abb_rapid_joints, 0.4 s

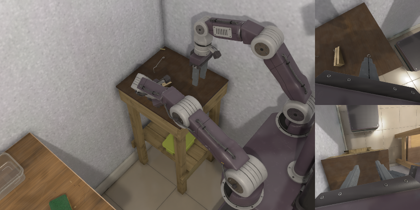R joints -5 31 74 9 76 -2, 482 -113 944, -2 14 -99, -9 99 14, 51. L joints -6 64 43 33 74 47, 571 -6 834, -4 -52 -85, -78 55 -30, 0. Torso joints 541. Camera -143 733 2053, 47 -43 -77, -74 -66 -8
T_ROB_R: MoveAbsJ [-5.0,31.0,73.9,8.6,75.8,-2.2], vmax, fine, tool0;
T_ROB_R: g_MoveTo 50.8;
T_ROB_L: MoveAbsJ [-6.3,64.4,43.1,32.9,73.9,47.3], vmax, fine, tool0;
T_ROB_L: g_MoveTo 0.1;
Set_torso [541.3];

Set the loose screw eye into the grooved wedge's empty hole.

T_ROB_R: MoveAbsJ [-7.9,38.7,62.4,11.1,79.1,-0.9], vmax, fine, tool0;
T_ROB_R: g_MoveTo 41.8;
T_ROB_L: MoveAbsJ [-1.7,60.2,57.5,45.5,69.6,48.5], vmax, fine, tool0;
T_ROB_L: g_MoveTo 0.6;
